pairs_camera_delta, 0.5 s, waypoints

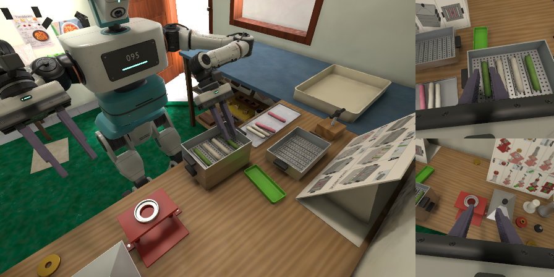R -279 52 442, 54 82 18, -64 54 -54, 52. L 78 -14 722, 40 90 15, -80 43 -42, 25. Base. Camera 600, -3 -73 -68

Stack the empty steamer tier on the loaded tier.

R: position x=+0 y=+0 z=+0 | L: position x=+71 y=-55 z=-23 rotation rx=+0.1 ry=-0.6 rz=-0.6 grip=+13 | base forward=+0 left=+0 turn_left=+0.0
